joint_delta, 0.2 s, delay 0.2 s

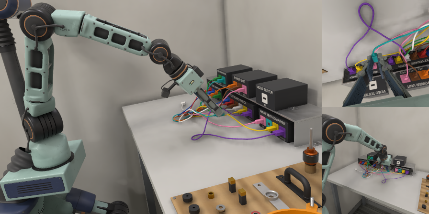R joints 47 19 46 105 -7 27 -14, 629 -30 93, 58 12 -81, -21 98 -1, 14. Torso joints 145. Base. Camera 464 -976 444, -2 95 -32, 99 -3 -14

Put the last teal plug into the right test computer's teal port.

R452593450395452525497486 B500500500
